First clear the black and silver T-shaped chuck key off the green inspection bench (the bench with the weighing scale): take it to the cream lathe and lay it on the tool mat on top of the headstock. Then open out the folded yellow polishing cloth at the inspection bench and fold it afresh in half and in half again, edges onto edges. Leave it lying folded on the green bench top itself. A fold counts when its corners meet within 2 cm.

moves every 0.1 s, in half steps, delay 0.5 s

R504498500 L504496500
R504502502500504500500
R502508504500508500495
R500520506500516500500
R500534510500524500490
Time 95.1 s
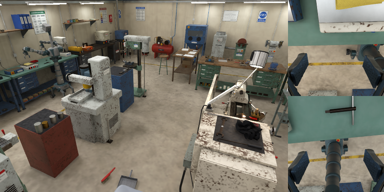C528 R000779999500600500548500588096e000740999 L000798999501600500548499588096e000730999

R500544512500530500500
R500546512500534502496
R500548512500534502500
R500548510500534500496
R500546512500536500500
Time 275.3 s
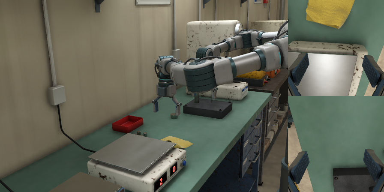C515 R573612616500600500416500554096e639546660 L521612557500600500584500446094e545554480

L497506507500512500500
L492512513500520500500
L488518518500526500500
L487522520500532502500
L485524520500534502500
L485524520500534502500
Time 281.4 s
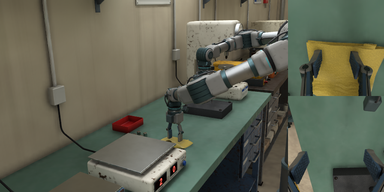C515 R573612617500600500416500554096e639546660 L533656591500600499572500430052e553576517

L502498500502500500493
hold
L502500498500500500496
hold
L502500500500500500497
hold
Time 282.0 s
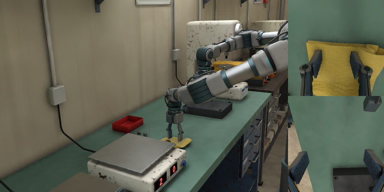C515 R573612616500600500416500554096e639546660 L533656591500600500572500430047e553576517

L502500498500502500496
hold
L502500498500500500496
hold
L502500498500500500493
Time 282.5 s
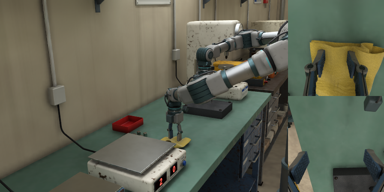C515 R573612617500600500416500554096e639546660 L533656591500600500572500431040e553576517

hold
L504500499500500500494
L504500497
L502500498500500500490
L502500498
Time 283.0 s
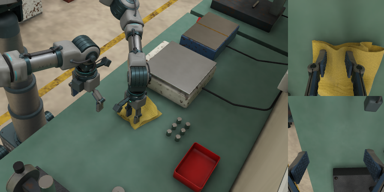C546 R475688422500600500583500444096e408622380 L515731446500600500430500571031e498651521

L496500501500500500493
L496500503
hold
hold
L498502502
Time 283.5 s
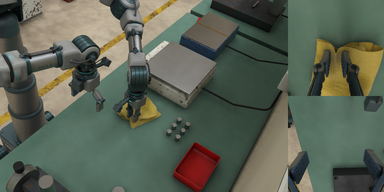C546 R475688422500600500583500444096e408622380 L516731446500600500430500571014e498651521

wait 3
L498500502500502500510
L498498502500502500521
hold
L498500502500500500532
hold
L498500502500500500532
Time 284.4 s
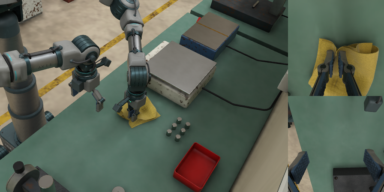C546 R475688422500600500583500444096e408622380 L515731446500600500430500571008e498651521

L498502502
L498500500500500500507
L498500500
L498500502
hold
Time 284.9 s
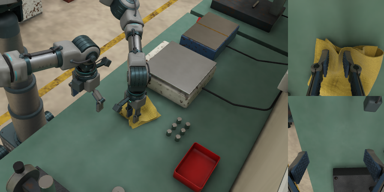C546 R475688422500600500583500444096e408622380 L515731446500600500430500571034e498651521

L498498500
L498492500
L498484502
L503474504
L507462507498500500497
L514456512
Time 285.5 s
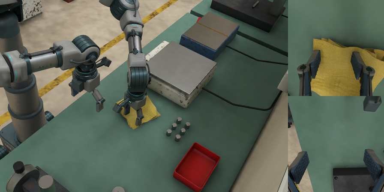C546 R475688422500600500583500444096e408622380 L515732446500600501430500571057e497652520

L521458517500500500496
L525460516
L527462516
L518470513
L512480510
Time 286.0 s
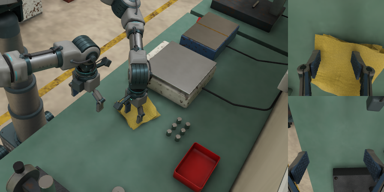C546 R475688422500600500583500444096e408622380 L517726447500600500430500571054e500649524

L505488505
hold
hold
hold
L498498500500496500500
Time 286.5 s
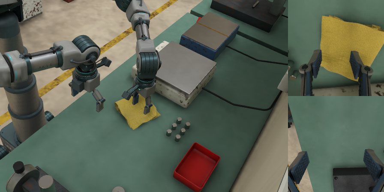C546 R475688422500600500583500444096e408622380 L523717451500600500430500571053e502645527

L498500498500488500500
L497500496500480498500
L497500494500472498500e498498486
L497500494500466500500
L499500494500464500500
L499502494500464500500
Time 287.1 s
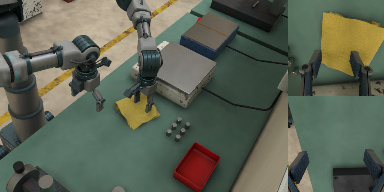C546 R475688422500600500583500444096e408622380 L524717451500600500428500570053e502645527

L497500494500464498500
L497500494500466498500
L499500494500466500500
L499502494500464500500
L497502494500464498500
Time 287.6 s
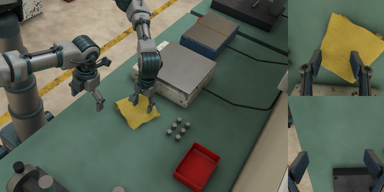C546 R475688422500600500583500444096e408622380 L524718449500600500412500547053e501645525

L497500494500464498500
L497500494500464500500
L499500494500464500500
L499502494500466500500
L497500494500466498500
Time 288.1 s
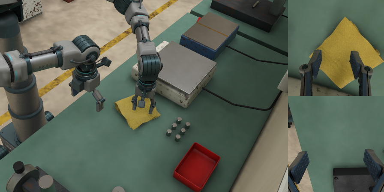C546 R475688422500600500583500444096e408622380 L524719447501600500401501515053e500647522

L497500494500464498500
L499502494500464500500e493500483
L499506496500464500500
L499512496500466498500
L498522498500466498500
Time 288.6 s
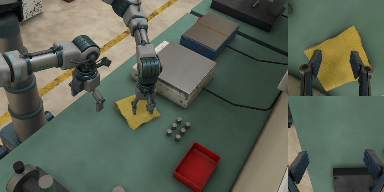C546 R475688422500600500583500444096e408622380 L524720446501600501401501485053e499648520

L496530501500470500500
L498534500498476500500
L498532500498486498500
L496528503500494498500
L498518502
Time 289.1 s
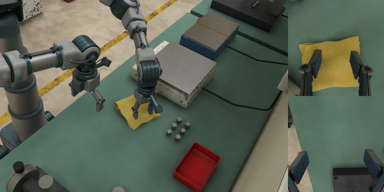C546 R475688422500600500583500444096e408622380 L525723444502600502413503451053e497651517

L498510502
L496508503500500500497
L498508502500500500508
L498508502500500500490
L498508502500500500490
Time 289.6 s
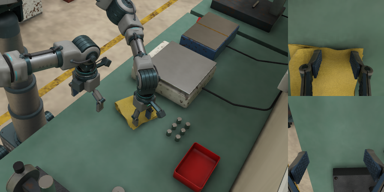C546 R475688422500600500583500444096e408622380 L525732444502600501422502438053e494654515

L499508504500500500497
L497510505500502500506
hold
hold
L496506503500500500496
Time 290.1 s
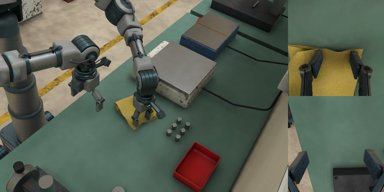C546 R475688422500600500583500444096e408622380 L524732444502600501422502437052e494654514

L498504502500500500492
L497502505
L497504505500500500497
hold
L496504503500500500495
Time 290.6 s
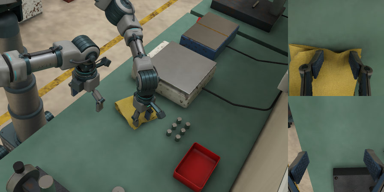C546 R475688422500600500583500444096e408622380 L525732444502600501422502438051e494654514

hold
L497506505500502500496
L499504504
L499504504500500500496
hold
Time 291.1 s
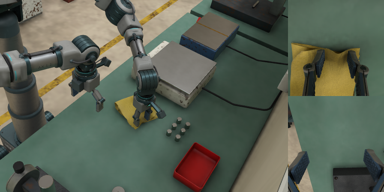C546 R475688422500600500583500444096e408622380 L525732444502600501422502437041e494654514

L497504507502500500494
L499504504
L498504502500502500494
L499504504
L499504506500500498490
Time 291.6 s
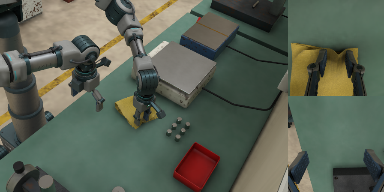C546 R475688422500600500583500444096e408622380 L524731443502600501422502437033e494654515

hold
L499504504500500500493
hold
L497504505
L496504503500502500495
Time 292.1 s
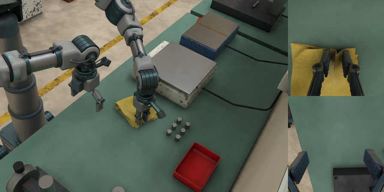C546 R475688422500600500583500444096e408622380 L524731443501600501422502438022e494654514

hold
hold
hold
hold
L499496504
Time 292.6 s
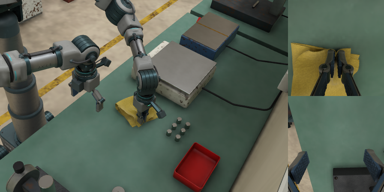C546 R475688422500600500583500444096e408622380 L525731444502600501422502437003e494654515

L499488506
R500498502 L497472509
R501500504500500500496 L496456511500502500500e517480515
R507506507500502500500 L497454517496508501500
R518514511500504500491 L498462525494514501500
R531526517500506500500e533512529 L500470535492520501500
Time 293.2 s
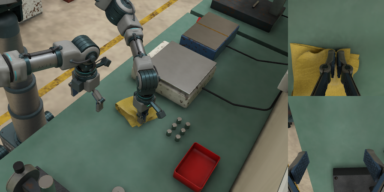C546 R475688422500600500583500444096e408622380 L524731444502600501422502438002e494654515

R542534521500508498491 L501478540490524502500
R546536523498510498500 L501482544488528504500
R544536521498510500492 L501482544488528504500
R542536521500510498500 L501480544487528504500
R544536521500510498492 L501480544488528502500
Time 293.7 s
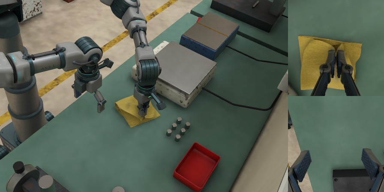C546 R478691423500600500582500442084e412624383 L524722448502600498418500443002e500650526

R544538521500510498500 L499480543488528502500
R542538521500508498493 L499482543488528504500
R540536520500508498500 L501482540488528504500
R537532516500508498497 L500482536490526502500
R528522511500506498500 L499486529492520501500
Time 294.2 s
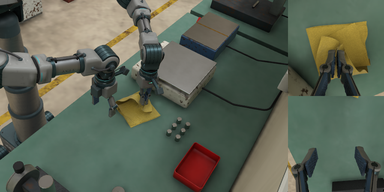C546 R490700428500600500577500436069e420629392 L525718458498599488407493464002e502649541

R517514507500504498500 L497490519494512501500
R507504503 L497492507498506500500
R498498500
R496496499
L496498499
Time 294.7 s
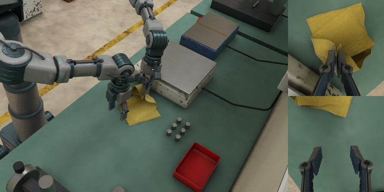C546 R502711433499600500571500430052e429636407 L526714470491597478401489489002e502647555

hold
hold
hold
hold
R501500506502502498500 L498496500498500500500
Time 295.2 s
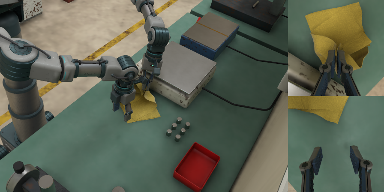C546 R504713434500600500570500428052e430637411 L526713472489597477401488495002e502646558

R505504515503504495500 L498496502496502501500
R511510531507506493500 L499496504494502503500
R519516543509508490500 L499496504492504503500
R522520549511510490500e513516542 L499498504490504504500
R524520549510510488500 L501498504490504502500
R522524549508508488500 L501496504490504504500
R518530550507506491500 L498496502492504503500
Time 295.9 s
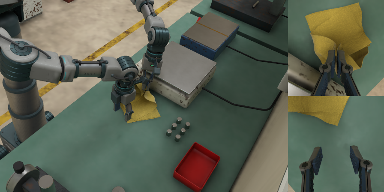C546 R505714436501600501569500427052e431638411 L526713472489596475401487496002e502647559

R513536540505504493500
R507540529503502495500 L496498501498500500500
R501534516
R497524507
R496514499
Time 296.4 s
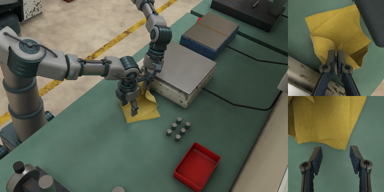C546 R512720448510599509563500422052e433643421 L527713473485594468401484500002e501647562

R494508499
hold
hold
R494506499
hold
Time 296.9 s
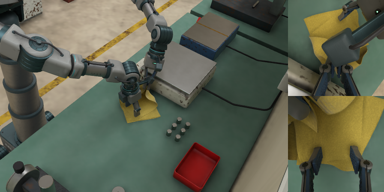C546 R515730455513599511561501421052e434648433 L527713474484593466401483501002e500648563

hold
hold
hold
L500498498
hold
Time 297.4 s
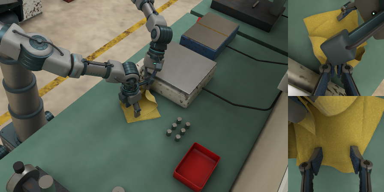C546 R515731455514598511561500421052e434649434 L527713474484593466401483501002e500648563

L500496498
hold
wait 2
R492502499500500500496
R492500499500500500492
hold
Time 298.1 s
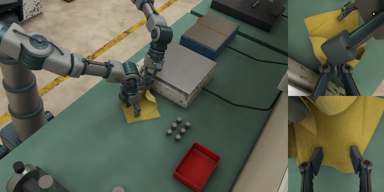C546 R515731455514598511561500421052e434649435 L527713473484593466401483501002e500648562

R492502499502500500497
hold
R494502499502500500496
R492502499
R490502500500500502496
R492502499
